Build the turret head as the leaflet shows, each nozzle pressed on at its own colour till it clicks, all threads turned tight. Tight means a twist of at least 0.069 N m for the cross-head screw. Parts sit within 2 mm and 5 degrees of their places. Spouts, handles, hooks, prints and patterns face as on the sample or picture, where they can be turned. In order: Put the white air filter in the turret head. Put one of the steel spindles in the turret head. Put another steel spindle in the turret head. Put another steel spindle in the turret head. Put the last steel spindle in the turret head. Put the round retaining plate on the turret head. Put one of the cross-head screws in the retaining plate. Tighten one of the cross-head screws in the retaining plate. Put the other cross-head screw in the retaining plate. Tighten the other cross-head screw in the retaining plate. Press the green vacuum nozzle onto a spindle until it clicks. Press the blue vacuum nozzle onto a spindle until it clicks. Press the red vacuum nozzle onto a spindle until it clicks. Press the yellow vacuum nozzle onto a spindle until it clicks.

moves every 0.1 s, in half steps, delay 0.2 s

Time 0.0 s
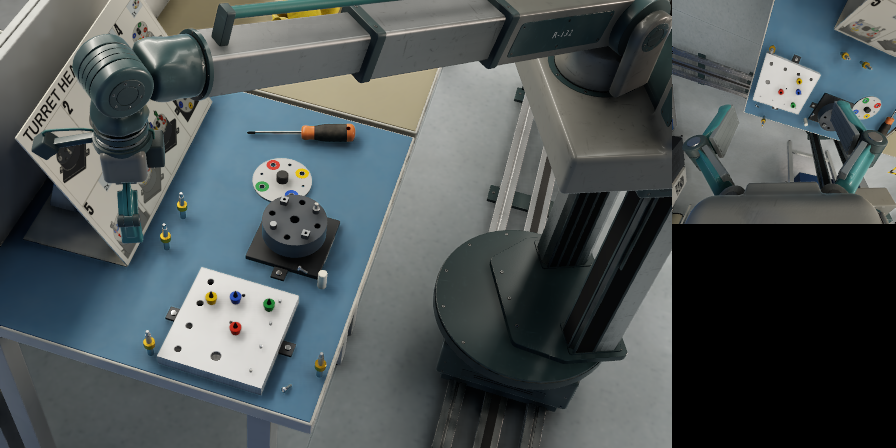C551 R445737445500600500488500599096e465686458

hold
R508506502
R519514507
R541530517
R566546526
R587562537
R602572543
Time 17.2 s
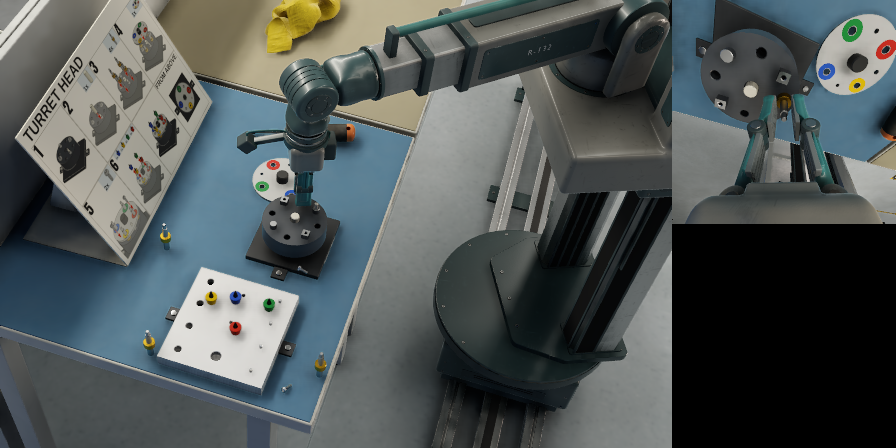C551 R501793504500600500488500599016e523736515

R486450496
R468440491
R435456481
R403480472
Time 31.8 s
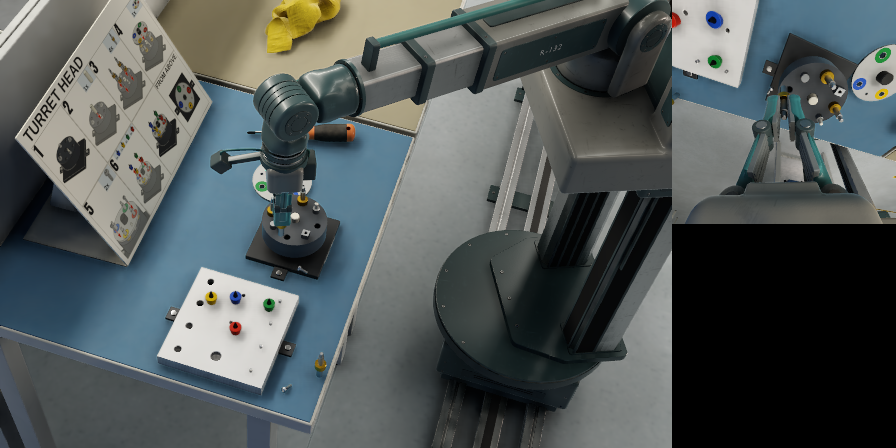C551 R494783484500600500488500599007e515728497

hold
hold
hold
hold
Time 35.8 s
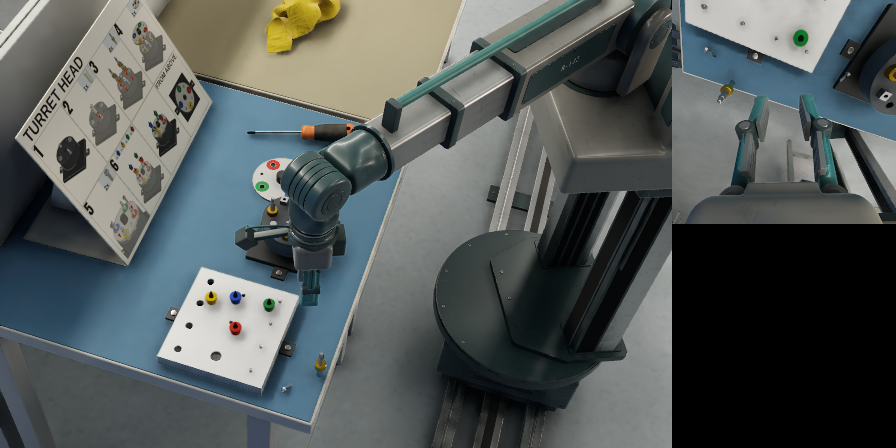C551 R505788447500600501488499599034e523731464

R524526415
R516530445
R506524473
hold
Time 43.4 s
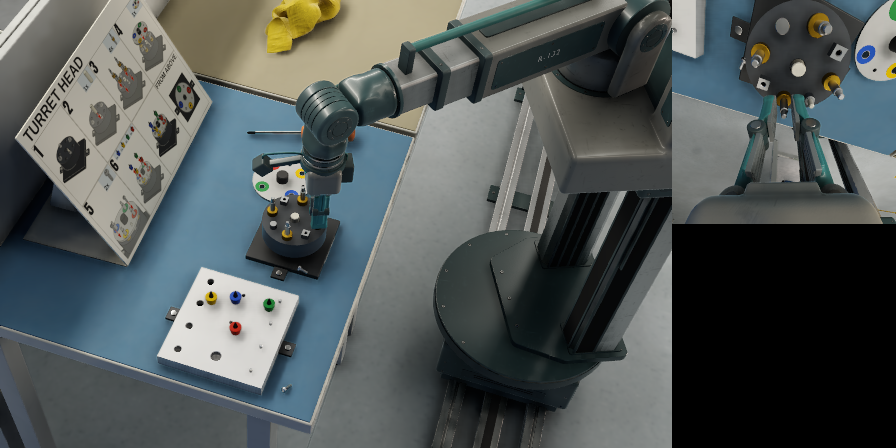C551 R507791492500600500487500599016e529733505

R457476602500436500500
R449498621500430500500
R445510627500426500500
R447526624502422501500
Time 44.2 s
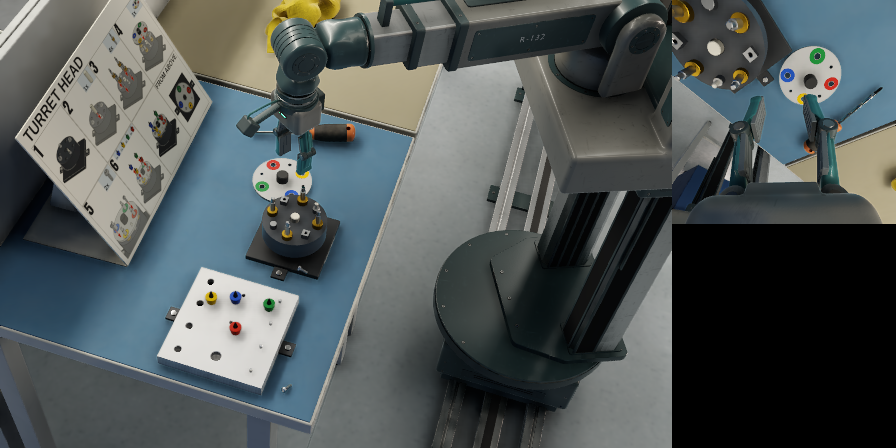C551 R494788521500600499428500569042e517733531

R493568517502456501500
R499544506500474500500
hold
hold
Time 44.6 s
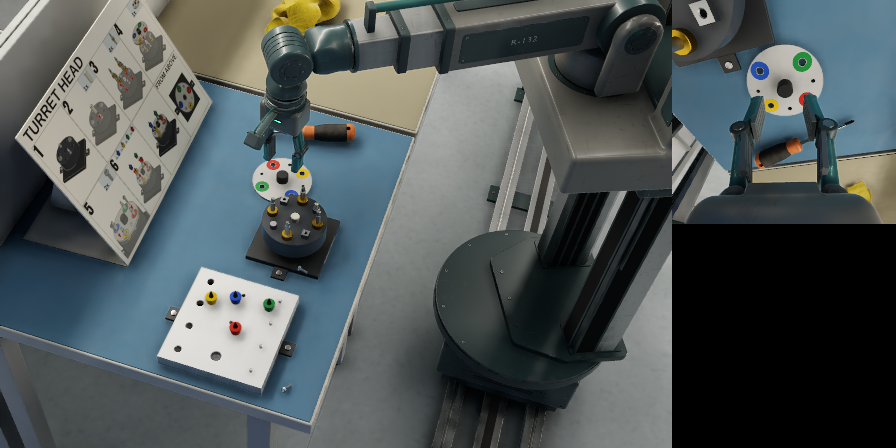C551 R492800527500600500409500542042e516743534

hold
hold
R498516499500500500492
R498530499
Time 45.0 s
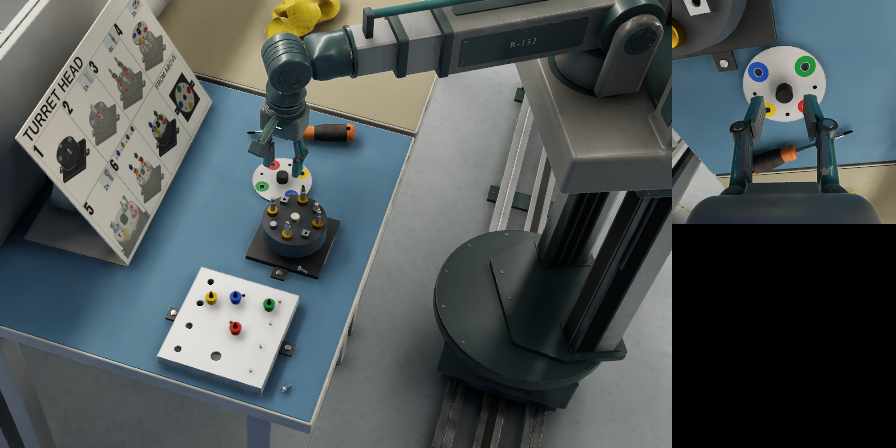C551 R492802528500600500408500539042e516744534

R498540499
R500540500
R500528500
hold
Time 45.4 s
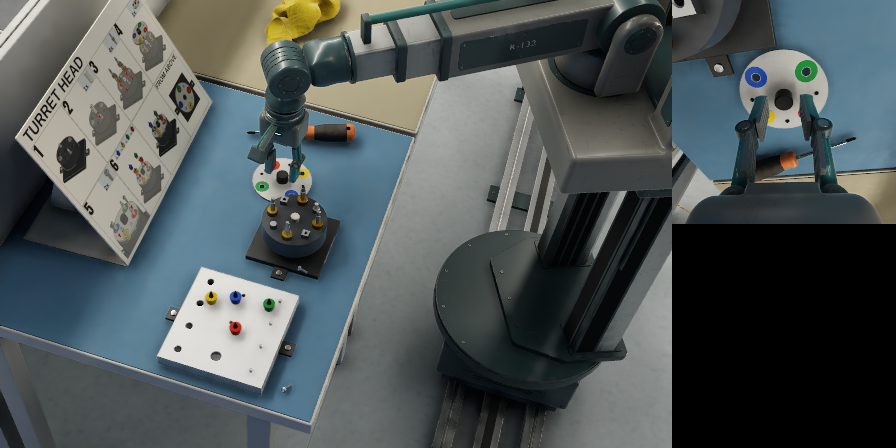C551 R492807528500600500408500539034e516748534

hold
R500502500500500500478
hold
hold
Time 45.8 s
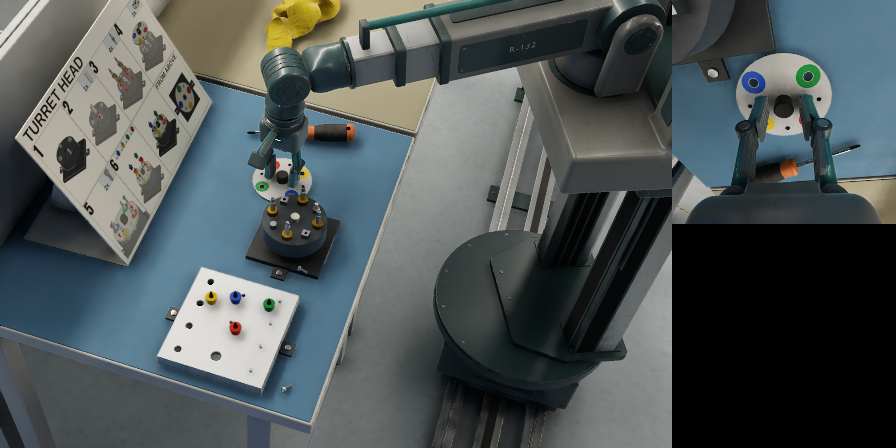C551 R492809528500600500408500539034e516749534

hold
hold
hold
hold
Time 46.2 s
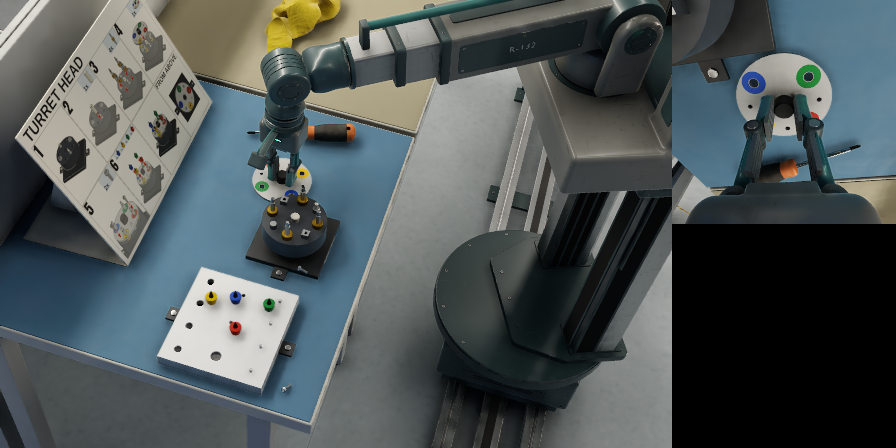C551 R492809528500600500408500539021e516749534

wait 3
R500484500500504500500
R500466500500508500500
R500434500500518500500
R501408498500530500500
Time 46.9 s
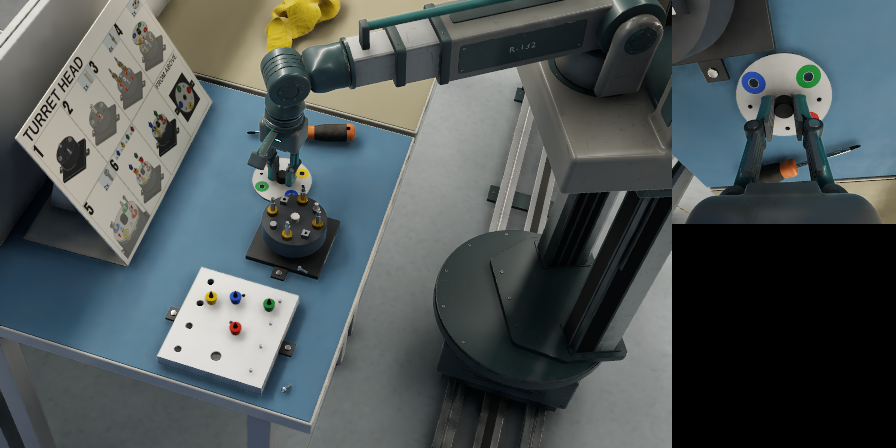C551 R492808528500600500408500540020e516748534

R502386489500542500500
R505380475500550500500
R510394446500554500500
R517416415500556500500
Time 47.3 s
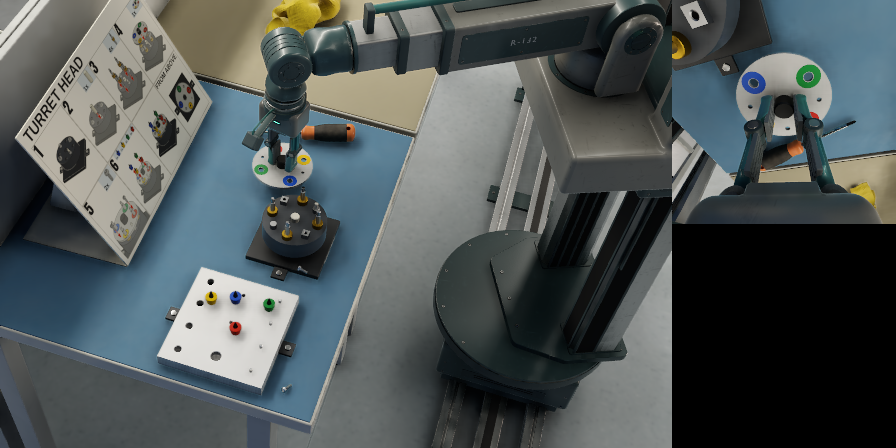C551 R492794527500600500416500554020e516735533

R521446387500556500500
R523468372500554500500
R524484371500550500500
R523496381498546499500
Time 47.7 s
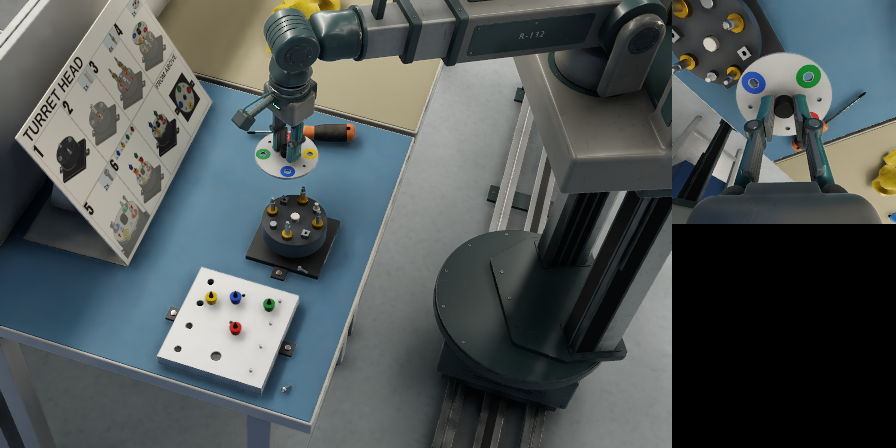C551 R494781514500600500435500576020e518726521

R517512411498536499500
R511524444498528499500
R506524473
hold
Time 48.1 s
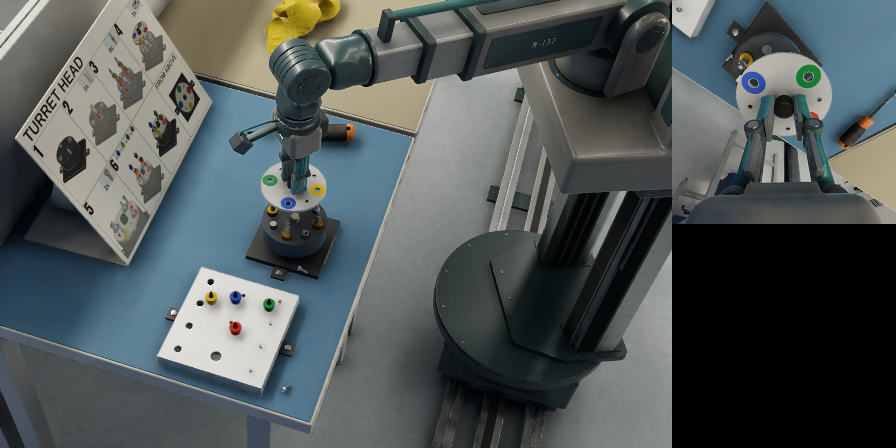C551 R497781497500600500455500589020e519727507

hold
hold
hold
hold
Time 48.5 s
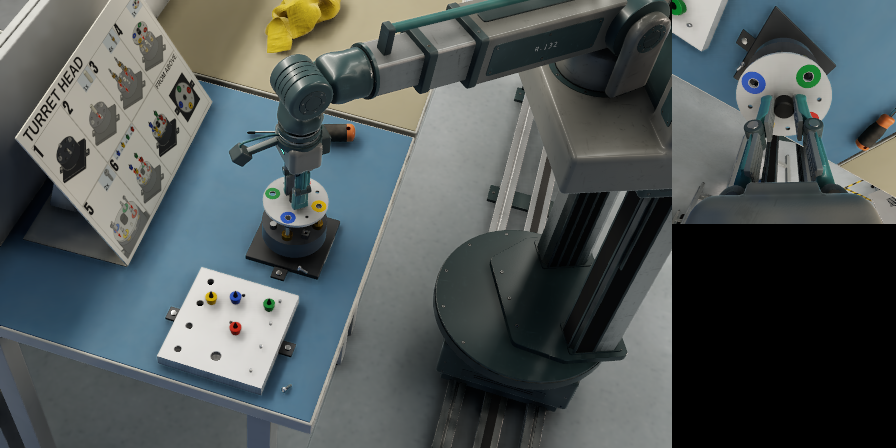C551 R498784495500600500460500592020e520728507

R500504500
R501508498
R501512498
R501514498
R500516500
R500516500
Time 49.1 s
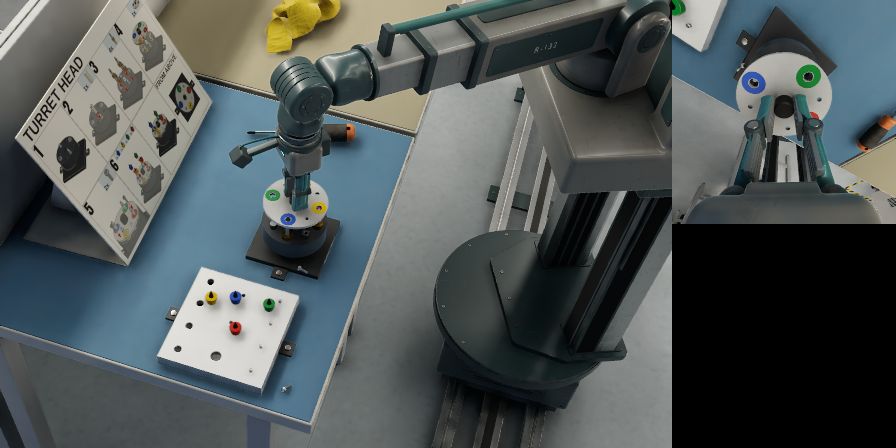C551 R498785494500600500460500592020e520730506

R500516500
R500514500
R500514500
R500514500
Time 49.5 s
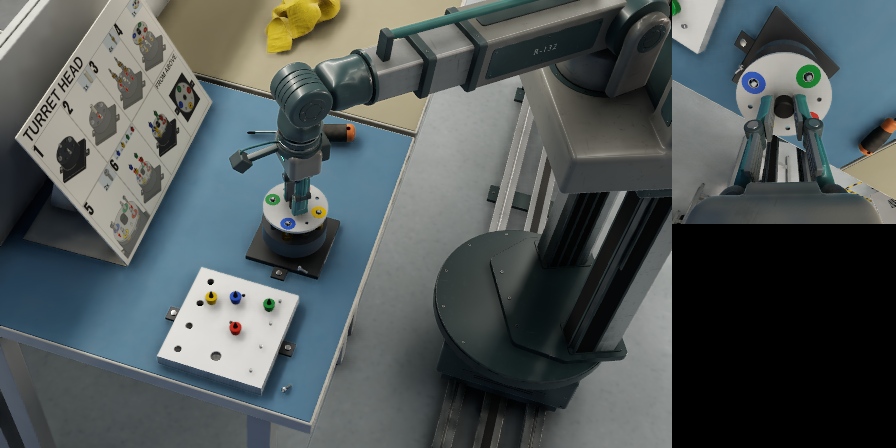C551 R498788494500600500460500592020e520732506

R500516500
R500516500
R500516500
R500514500
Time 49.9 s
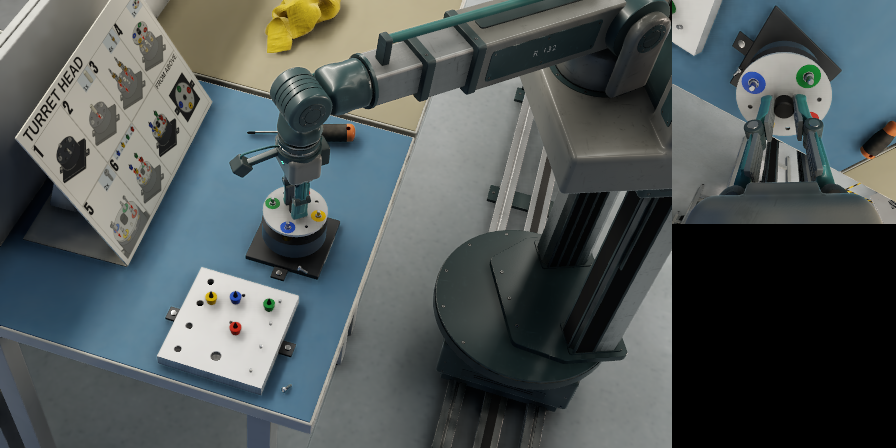C551 R498790494500600500460500592020e520734506

R500510500
hold
hold
R500504500500502500510
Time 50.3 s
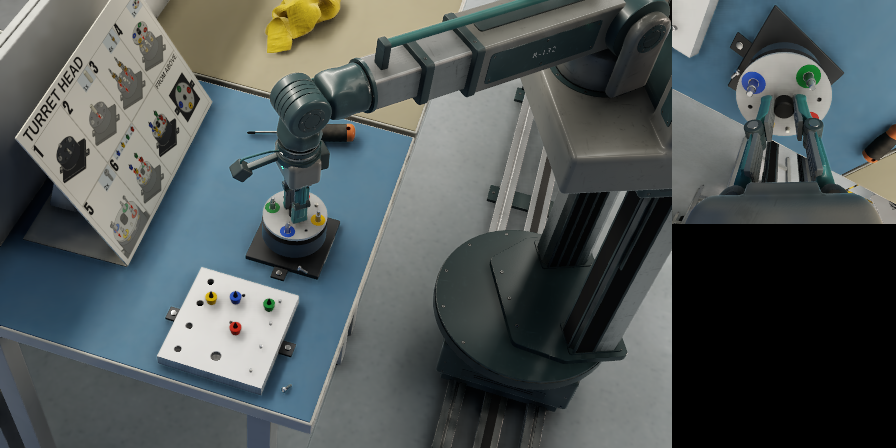C551 R498792494500600500460500592020e520735506

R500504500500502500508
hold
hold
hold
hold
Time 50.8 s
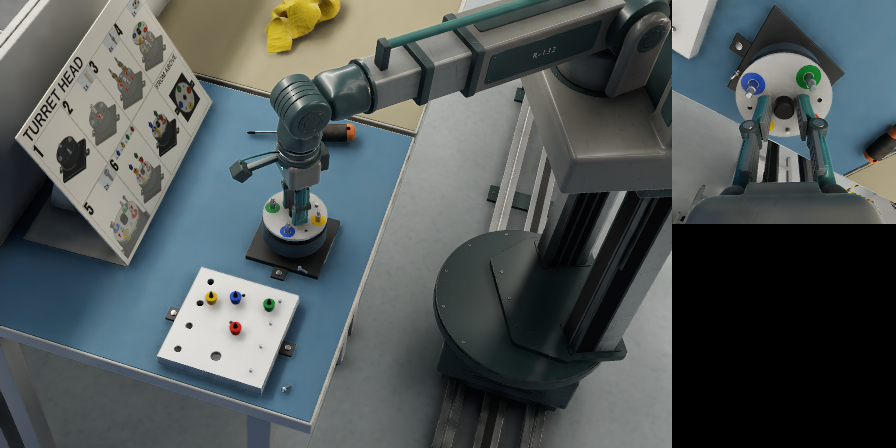C551 R498792494500600500461500592029e520736506

R500484500
R499468497502502501488
R505446480505522499500
R512436459512544495500
R524450423515564495500
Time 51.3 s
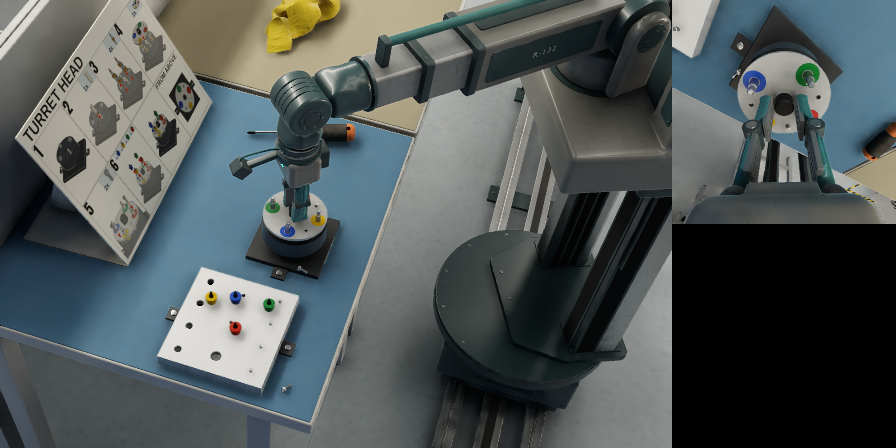C551 R498789494500600501463499593021e520733506

R534478393516574496500
R540518380516580496500
R528556408522580499500
R512560451516560500500
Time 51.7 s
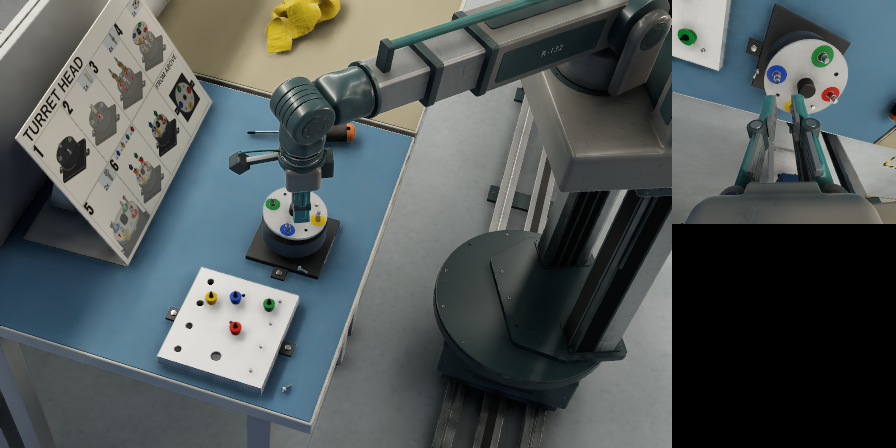C551 R502784481504599510497491600017e520729490

hold
hold
hold
hold
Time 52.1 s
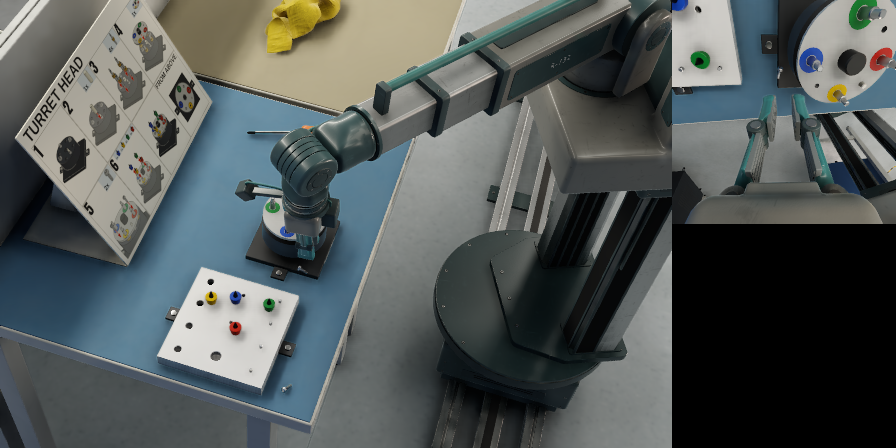C551 R504791475507599515523483596017e519735481

hold
R501512498502506501496
R499526497504514500500
R499546495509524501500
R498560496511530502500
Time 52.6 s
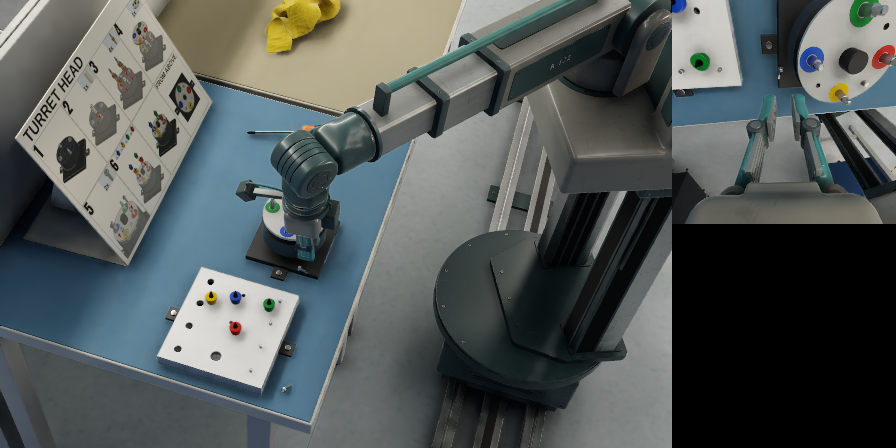C551 R504792475507599515524483596017e519736481

R498564499511526502500
R501558503506518501500
R504548505504510500500
R503540506
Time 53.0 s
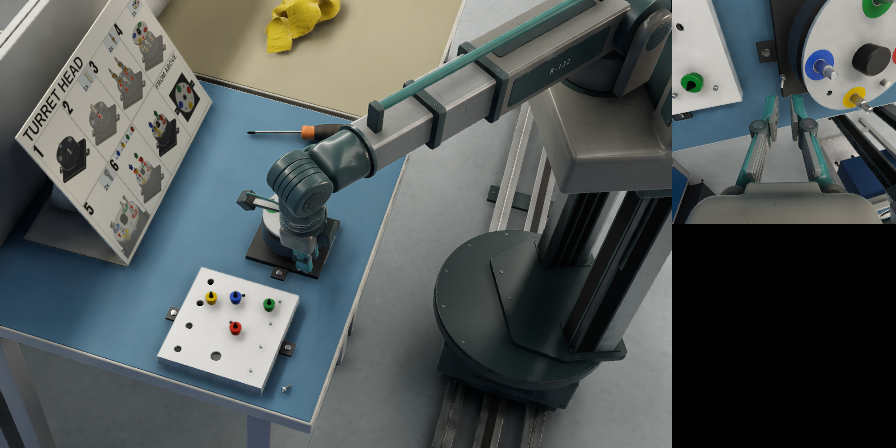C551 R503801474509598520538479590013e518745478

R503532506
R501524505
hold
hold
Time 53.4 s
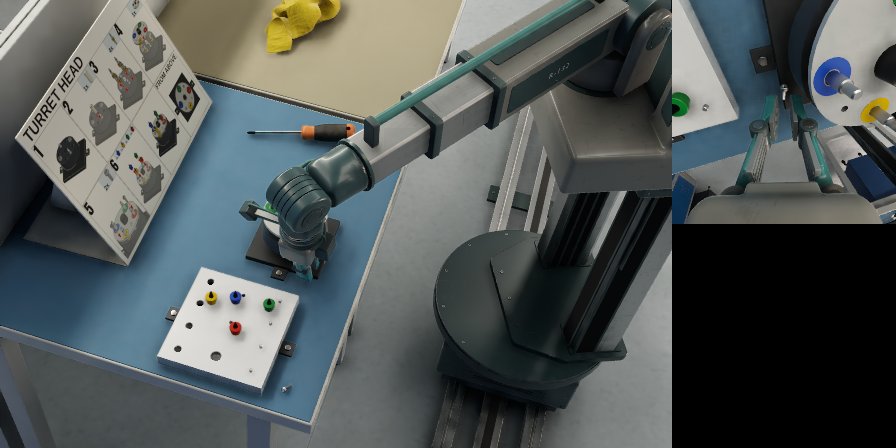C551 R504807475509597521540477589013e518749479

R500504500
R500502500500500500487
hold
hold
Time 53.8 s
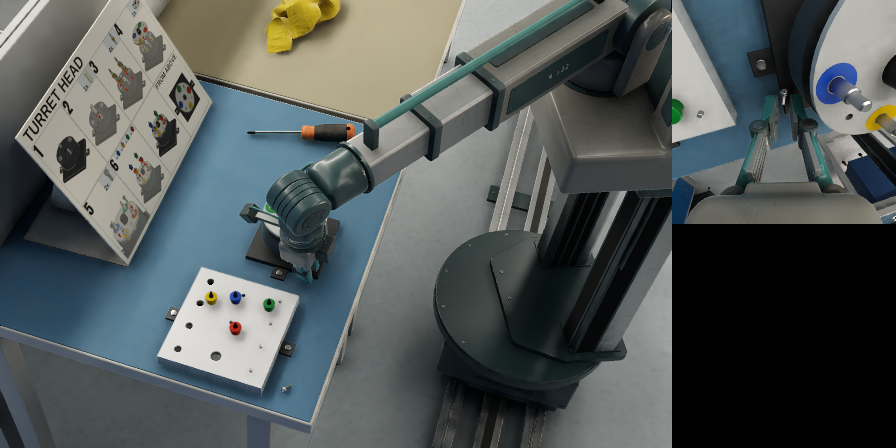C551 R504808475509597521540477589013e518750479

hold
hold
hold
hold
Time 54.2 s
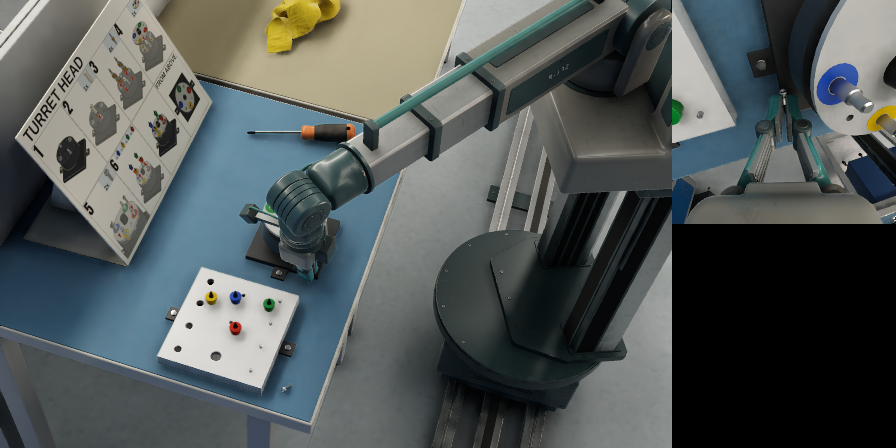C551 R504808475509597521540477589003e518750479

hold
R499490490
R499480481498494499500
R504480477493474496500
R511488481488448493500
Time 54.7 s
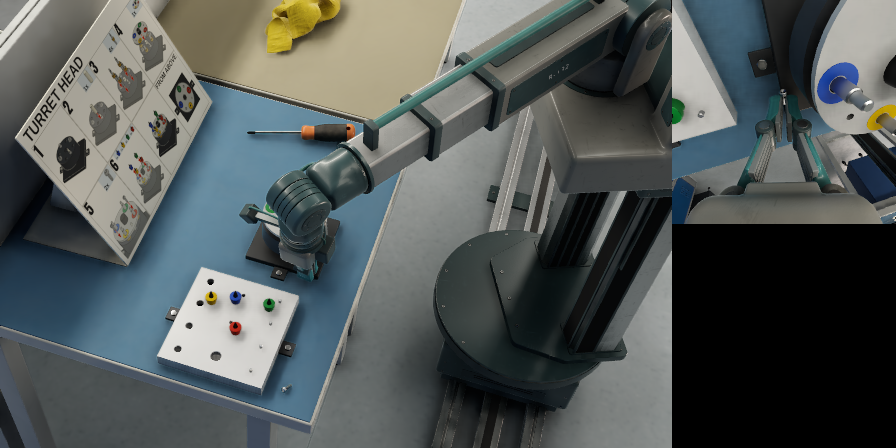C551 R504807474509597520540478589003e518749478

R516498484484426491500
R520504486482414492500
R520506486482408492500
R521508487482406492500
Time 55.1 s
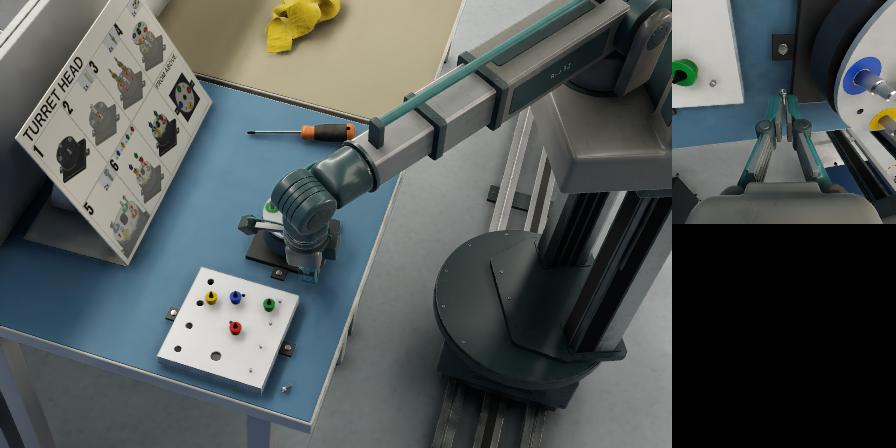C551 R506806471507598516508483598003e521748478

R520508486482404494500
R520510486482404494500
R519510488483404497500
R517510487485404498500
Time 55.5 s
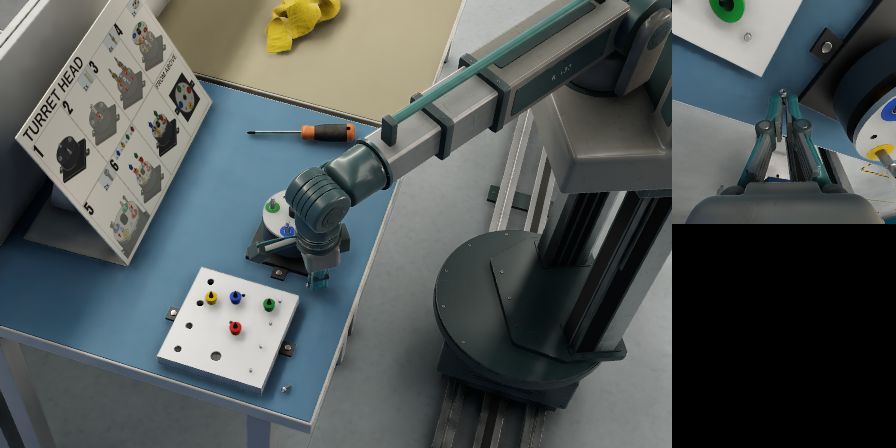C551 R509807469504599510459493591003e526748480

R517510487486406501500
R515510486487410502500
R512512491489428503500
R508512493494448503500
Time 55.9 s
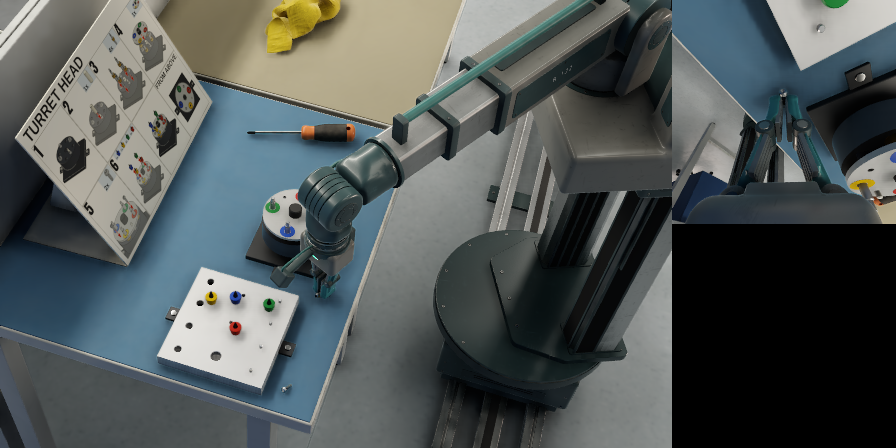C551 R511809467501600503420499560003e530749482

R504510498496470502500
R501506498
hold
hold
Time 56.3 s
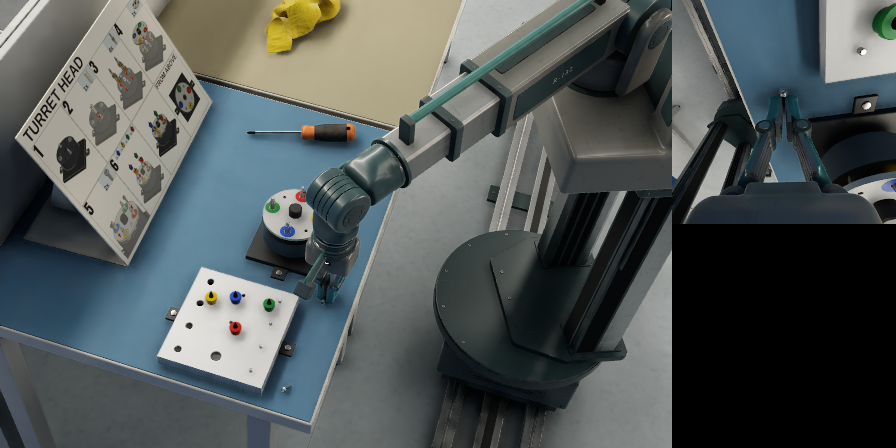C551 R512810466500600500408500540003e531751483

hold
R500500500500500500518
hold
hold
hold
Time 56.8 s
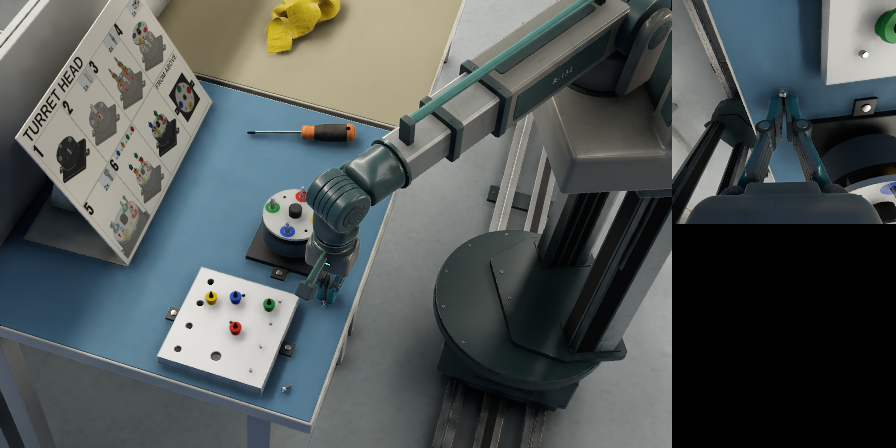C551 R512811466500600500408500539007e531751483

hold
hold
hold
hold
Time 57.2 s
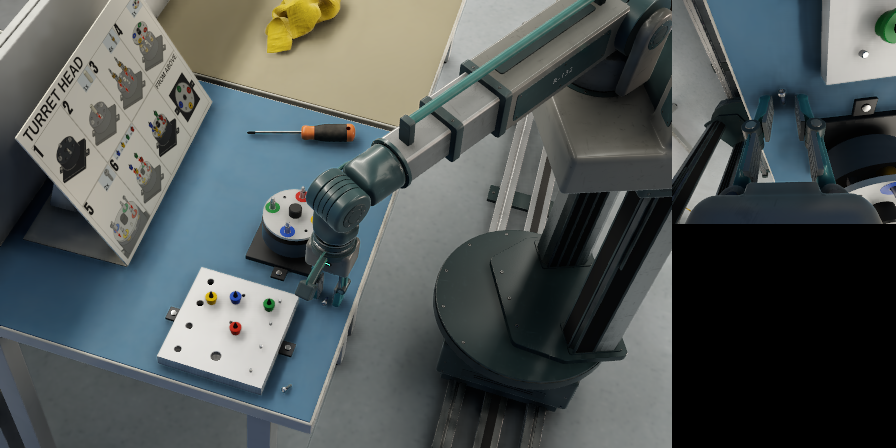C551 R512811466500600500408500539024e531751483

R499500497500500500495
R496496491500498500500
R494492483500496500500
R490490473500494500500
R489490471500494500500
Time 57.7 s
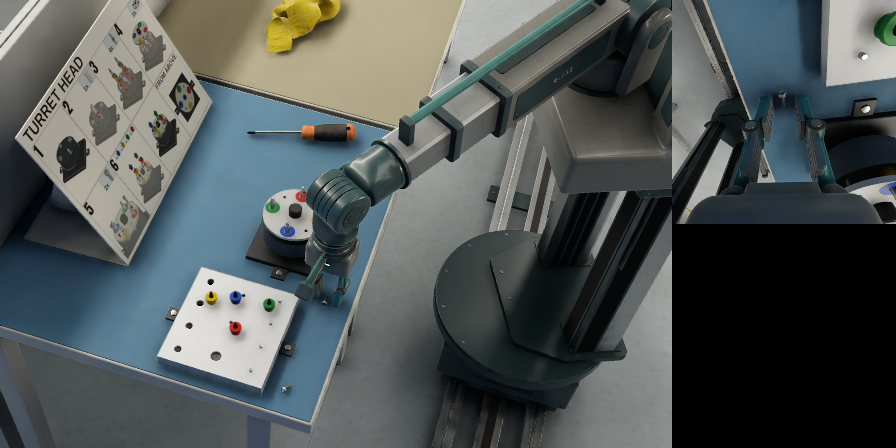C551 R512810465500600500408500539019e531751482

R492500477
R495508488
R498512496
hold
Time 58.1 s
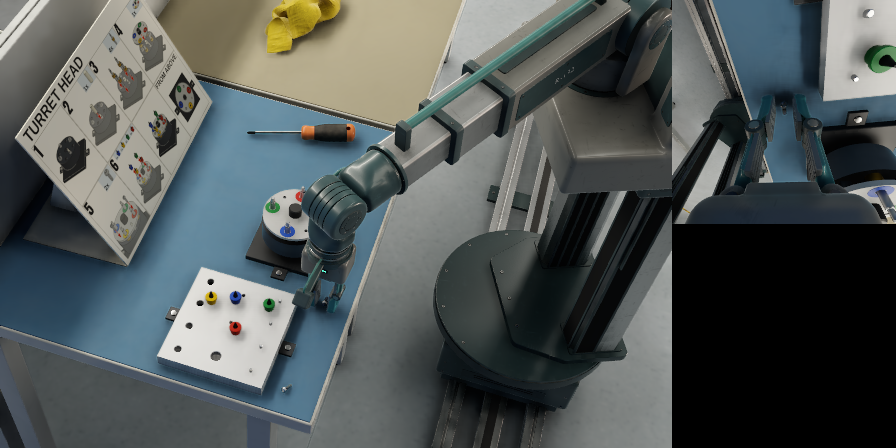C551 R511810462500600500407500536019e530750478

hold
R500500500500498500488
hold
hold
